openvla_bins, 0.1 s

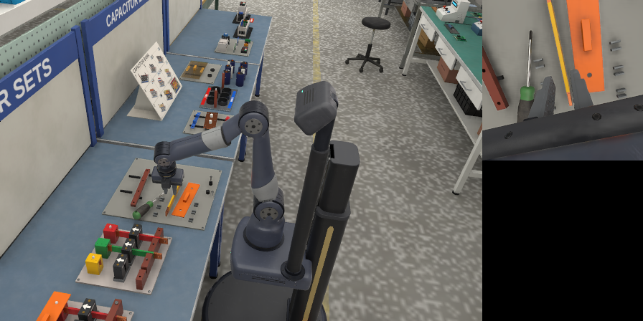R -273 118 1618, -4 63 78, 99 10 -3, 24. Base. Camera 1945, 8 -81 -58

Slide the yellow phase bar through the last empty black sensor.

128 131 132 128 130 130 55 128 128 128
